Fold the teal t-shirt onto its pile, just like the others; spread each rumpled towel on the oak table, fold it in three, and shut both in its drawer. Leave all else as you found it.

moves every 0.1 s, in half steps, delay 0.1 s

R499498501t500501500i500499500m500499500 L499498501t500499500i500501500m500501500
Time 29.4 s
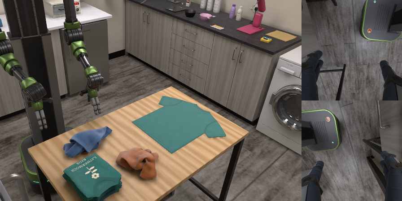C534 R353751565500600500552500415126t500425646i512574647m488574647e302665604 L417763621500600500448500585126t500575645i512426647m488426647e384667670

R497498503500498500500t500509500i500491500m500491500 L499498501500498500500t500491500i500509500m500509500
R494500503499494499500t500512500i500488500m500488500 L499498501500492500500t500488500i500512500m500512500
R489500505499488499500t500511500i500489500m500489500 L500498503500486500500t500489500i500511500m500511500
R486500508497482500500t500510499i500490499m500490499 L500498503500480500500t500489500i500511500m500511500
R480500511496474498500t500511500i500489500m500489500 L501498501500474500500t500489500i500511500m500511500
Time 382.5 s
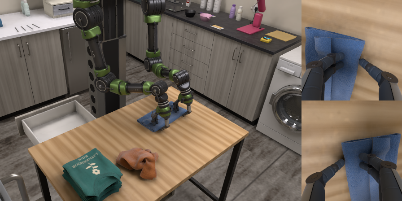C534 R520752565485598514431479569031t500476645i512524647m488524647e440710607 L554753601485598514577520440032t500525646i512476647m488475647e509712678

R493500507t500505500i500494500m500494500 L493502507t500494500i500505500m500506500
Rt500505500i500494500m500494500 L492500506t500495500i500505500m500506500
R493502507t500505500i500494500m500494500 L492502506t500494500i500505500m500506500
Rt500505500i500494500m500494500 L492502506t500494500i500505500m500506500
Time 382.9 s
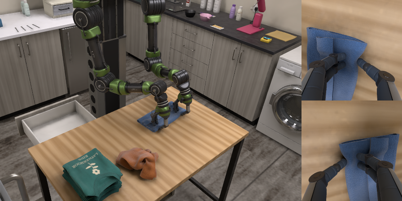C534 R519752566485598514431480569020t500481646i512518647m488519647e439710608 L553753601485598514577521440023t500520646i512480647m488480647e509712679

R492502506t500505500i500493499m500494499 L495502506t500494499i500505500m500507499
R493502505t500505500i500493499m500493499 L493502507t500493499i500506500m500507499
R492502506t500505500i500493499m500493499 L493502507t500497499i500506500m500507499
R495500506t500505500i500494500 L492502506t500498499i500507499m500502499
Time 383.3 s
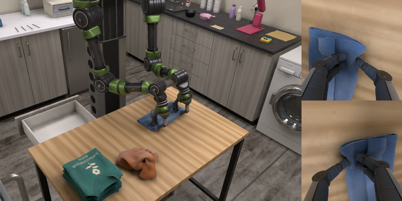C534 R518752566485598514431479569010t500486646i512513647m488514647e438710608 L552752602485598514577521440016t500516646i512483647m488484647e509712680

Rt500506500i500494500m500494500 Li500507499
R497502502t500502499i500493499m500494499 Li500507499
Ri500492499m500493500 L497502502t500498499i500507499
Ri500496498m500492498 Lt500490496i500507497m500506498
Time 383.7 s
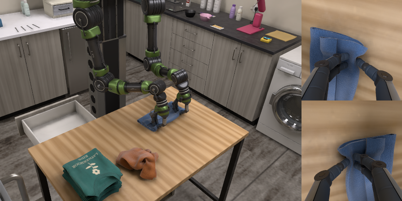C534 R518752567485598514431479569007t500486647i512510648m488510648e438710608 L551752603485598514577521440015t500518646i512487648m488485647e508712680

R498502501m500492499 Lt500482493i500513494m500512496
Rt500508497i500493497m500494497 Lt500476489i500518491m500517493
Rt500516493i500486494m500488494 Lt500480490
Rt500523488i500481491m500483490
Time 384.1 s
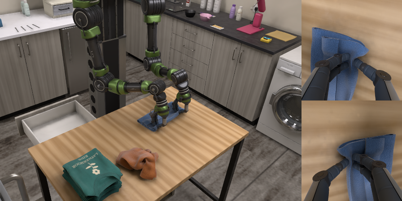C534 R518752567485598514431479569005t500486646i512508647m488508648e438710608 L551752603485598515577521440006t500511644i512489647m488487646e508712680

Rt500524488i500480491m500482491
hold
Lt500483492
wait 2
R498494501 L498494504497500499500
R495486503499502498500 L496486505
R495474506498502497500 L495474506496502498500
R491462508497502495500i500482491 L491462508497502495500
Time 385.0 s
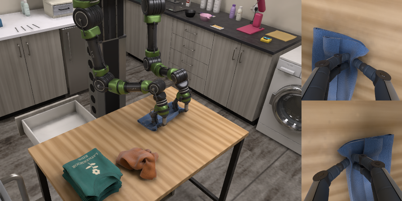C534 R518751567485598514431480570003t500487645i512506647m488508647e438710609 L551751603485598514577521440006t500511644i512489647m488487646e508712681

R490452510495500493500 L490450510495500493500
R490446510495500493500 L489444512494500495500
R491442508494500495500 L491440511494500495500
R491440508495500496500 L492440510494500495500
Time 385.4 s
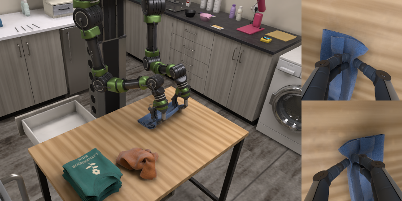C534 R516744568488599512431484570003t500487645i512506647m488508647e436711610 L549744604488599511577517439006t500511644i512489646m488487646e507712682

R495440506494500495500 L495438506494500492500
R495440506495500493500 L496438505494500492500
R496438505494500492500 L495436503493500493500
R496438505493500493500 L495436503493500493500
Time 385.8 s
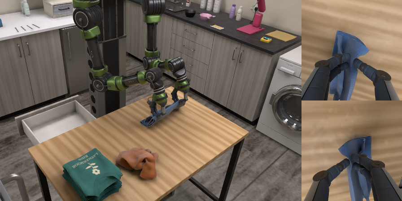C534 R516734569492599509430488571002t500487645i512506647m488508647e436711610 L549734605492599508578512438006t500511644i512489646m488488646e507712683

R496436505493500493500 L495436503493500493500
R495436503493502493500 L496436505493500493500
R497436502493502493500 L498436504493500493500
R497436502493500493500 L497436502493500493500
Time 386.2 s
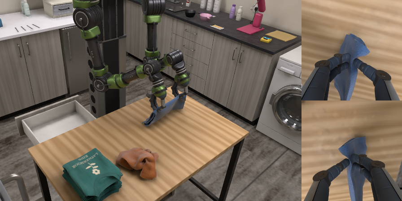C534 R515724570496600505430494571002t500487646i512506647m488507647e437711610 L549724605495600504578506438006t500511644i512489646m488488646e507712682

R498436504493500493500 L497436502493500493500
R497438502493500493500 L497438502494500492500
R497442502493500493500 L498442504494500492500
R497448502494500495500 L497448502495500493500
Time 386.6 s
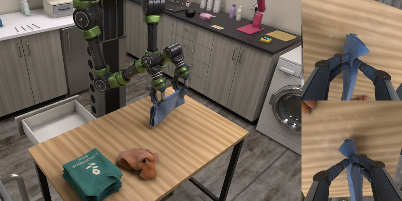C534 R515715570500600501430499571002t500487646i512506647m488507647e439710609 L549715606500600500578500438005t500511644i512489646m488488646e508712679

R497456502497500495500 L497458502497500495500
R498466501498500497500 L498466501495500496500
R498478501498500497500
hold
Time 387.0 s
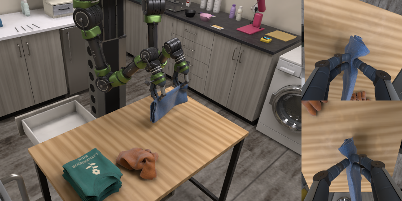C534 R515708570502600498430503571002t500487646i512506647m488507647e441709608 L548708606502600498578497438005t500511644i512489646m488488646e509712676

hold
hold
L498498501
hold
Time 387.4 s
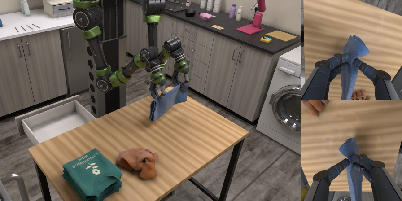C534 R515707570503600498430504571002t500487646i512506647m488507647e442709608 L548707606503600497578496438005t500511644i512489646m488488646e509712676

hold
hold
hold
R497498502
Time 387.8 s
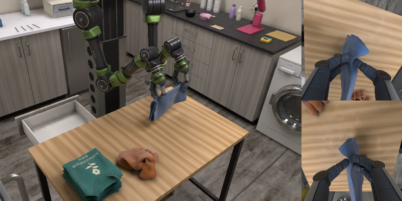C534 R515707570503600498430504571002t500487646i512506647m488507647e442709608 L548707606503600497578496438005t500511644i512489646m488488646e509711676

hold
hold
hold
hold
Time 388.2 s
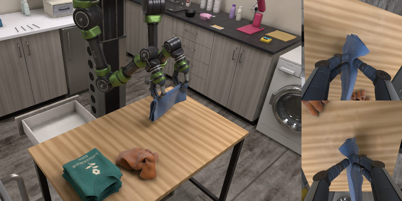C534 R515707570503600498430504571002t500487646i512506647m488507647e442709608 L548707606503600497578496438005t500511644i512489646m488488646e509711676

hold
hold
hold
hold
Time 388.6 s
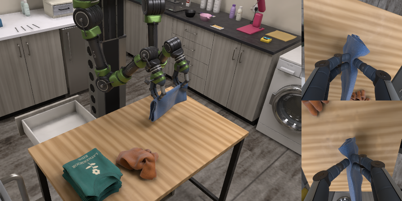C534 R515707570503600498430504571002t500487646i512506647m488507647e442709608 L548707606503600497578496438005t500511644i512489646m488488646e509711676

hold
hold
hold
hold
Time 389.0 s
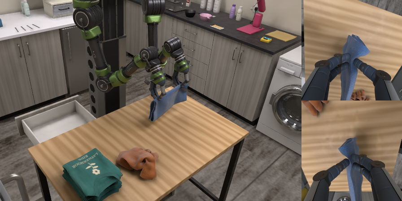C534 R515707570503600498430504571002t500487646i512506647m488507647e442709608 L548707606503600497578496438005t500511644i512489646m488488646e509711676

hold
hold
B497499500
B489497500
B478494499
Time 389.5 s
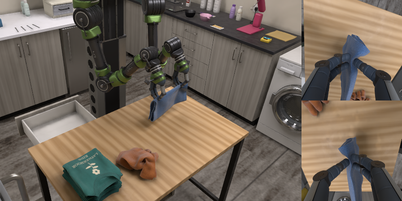C534 R515707570503600498430503571002t500487646i512506647m488507647e441709608 L548708606503600497578496438005t500511644i512489646m488488646e509711676

B466491499
B455488499
B447486500
B441485499
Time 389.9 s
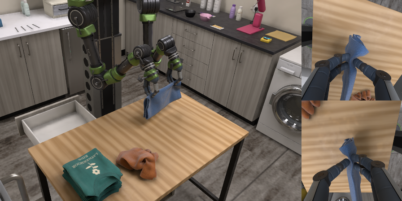C534 R504707578503600498430503571002t500487646i512506647m488507647e429710617 L537708613502600497578496438005t500511644i512489646m488488646e497712684

B438484499
B438483499
B440484500
B444485499
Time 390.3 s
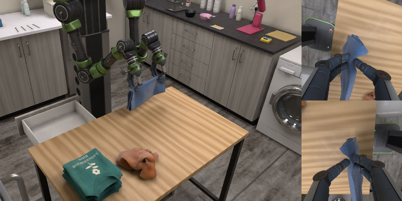C534 R481707594503600498430504572002t500487646i512506647m488507647e407709632 L514707629503600497578496438005t500511644i512489646m488488646e475712700

B450487499
B458489499
B468491500
B479494500
